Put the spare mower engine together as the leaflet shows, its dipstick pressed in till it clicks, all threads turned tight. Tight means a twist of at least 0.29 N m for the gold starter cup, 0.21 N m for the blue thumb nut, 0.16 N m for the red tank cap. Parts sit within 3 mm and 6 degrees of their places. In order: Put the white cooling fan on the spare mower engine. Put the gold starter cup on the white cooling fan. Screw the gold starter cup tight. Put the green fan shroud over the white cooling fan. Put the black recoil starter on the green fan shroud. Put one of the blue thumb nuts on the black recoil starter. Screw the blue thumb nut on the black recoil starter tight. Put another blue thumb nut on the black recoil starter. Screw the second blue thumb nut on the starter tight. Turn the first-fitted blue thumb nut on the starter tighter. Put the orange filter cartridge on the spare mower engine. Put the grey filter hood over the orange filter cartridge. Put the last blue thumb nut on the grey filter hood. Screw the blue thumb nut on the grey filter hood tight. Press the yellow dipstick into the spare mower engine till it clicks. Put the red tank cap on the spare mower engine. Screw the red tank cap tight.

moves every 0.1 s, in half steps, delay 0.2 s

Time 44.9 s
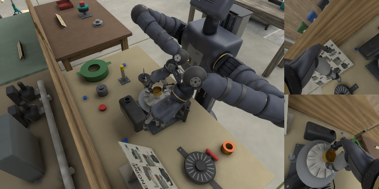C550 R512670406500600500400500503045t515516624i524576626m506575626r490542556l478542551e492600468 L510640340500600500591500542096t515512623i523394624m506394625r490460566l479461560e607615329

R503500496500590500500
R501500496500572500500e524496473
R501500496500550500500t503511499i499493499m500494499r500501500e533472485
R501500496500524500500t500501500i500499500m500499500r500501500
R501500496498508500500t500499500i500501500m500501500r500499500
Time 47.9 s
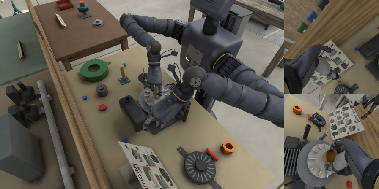C550 R512670406500600500511500401058t515510624i524583626m506583625r490540566l479539560e471622501 L510641340500600500591500542096t515512623i523394624m506394625r490460566l479461560e607615329

R498502500500406500500
R500500498500400500500
R500500498500398500500e515526419 Le500500500
R500500498500398502500
R500500500500398502500
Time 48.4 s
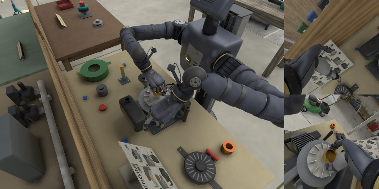C550 R512670406500600500583500445058t515510624i524583626m506583625r490540566l479539560e470638491 L510641340500600500591500542096t515512623i523394624m506394625r490460566l479461560e607615329

R500502500500398500500t500502500i500499500m500498500e533478416
R500502498500418500500t500510500i500490500m500490500e530462436 Le500500500
R502502500500444502500t500504500i500498500m500498500e522464461
R500504502500470502500t500501500i500499500m500499500e514472478
R498500500t500503500i499497500m500498500
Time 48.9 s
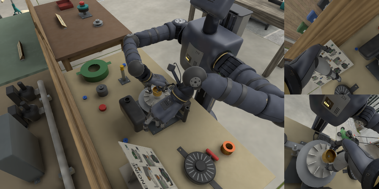C550 R512670406501600500595499533053t515513624i524581626m506580625r490540566l479539560e478636469 L510641339500600500591500542096t515512623i523394624m506394625r490460566l479461560e607615329

Rt500511499i499492499m500493499r500500498l500501498
Rt501519497i499488498m500489498r500500497l500500497
R500500500500518500500t501520496i499488498m500489497l501500497
R500500500500540500500t501520496i499488498m500489497r500500497l501500497
R498500502500564500500r500500497
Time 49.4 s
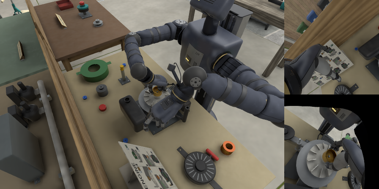C550 R512670406500600500589500545046t515517624i524577626m506578625r490540564l479539558e480633467 L510640340500600500591500542096t515512623i523394624m506394625r490460566l479461560e607615329

R498500502500586500500t502520496l500500498
R500500502500596500500r499500497l500500498
R500500502500598500500
R500500500500600500500t503520496r500501497l500501498e485468583
R500500500500600500500
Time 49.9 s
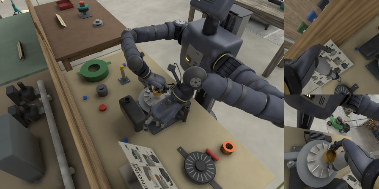C550 R512671406500600500598500481045t514517624i524577626m506577625r490540560l479539555e473634483 L510641340500600500591500542096t515512623i523394624m506394625r490460566l479461560e607615329

R500500502498594500500
R500500502498584500500r499501499l500501498
R500500500500580500500e518422527
R502500500500578500500
R502500500500576500500t503520496r500501499
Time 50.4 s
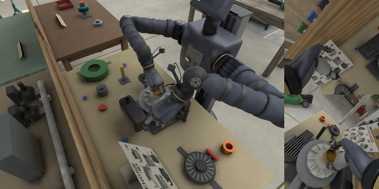C550 R512671406500600500547500412045t515517624i524577626m506577625r490541557l479541552e471622501 L510641340500600500591500542096t515512623i523394624m506394625r490460566l479461560e607616329

R502500500500580500500e520458479
R502500500500584500500e510484461
R502500500500588500500
R502500498500594500500
R502500498502600500500
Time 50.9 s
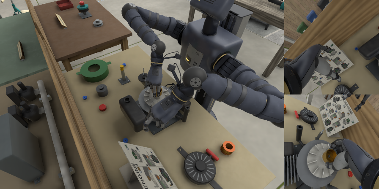C550 R512671406500600500473500404045t515517624i524576626m506577625r490542556l478541551e477607498 L510641340500600500591500542096t515512623i523394624m506394625r490460566l479461560e607615329

R502500498502600500500e553462409
R500500498500600500500
R500500498500602500500
R502500498502602500500e523534417
R502500498502600500500t505521496r500501499l500501500e512556425
